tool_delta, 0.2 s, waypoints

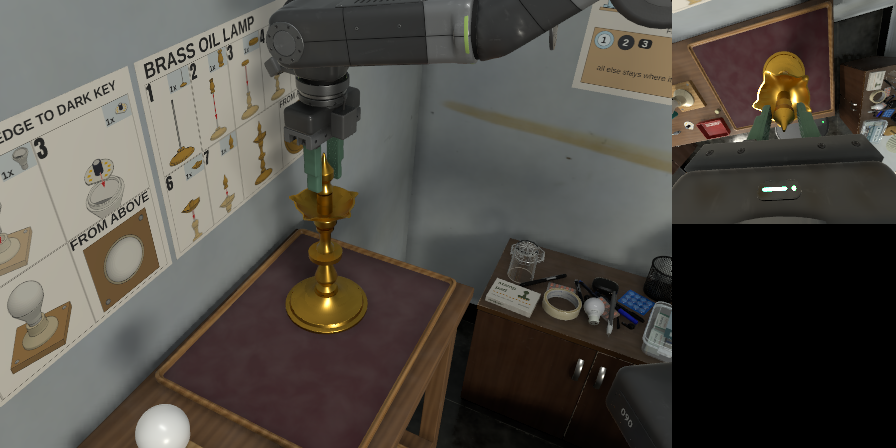R -18 430 702, 0 100 0, 60 0 80, 36. Camera 693, 0 59 81, 100 0 0

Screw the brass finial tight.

R500500500500500499464
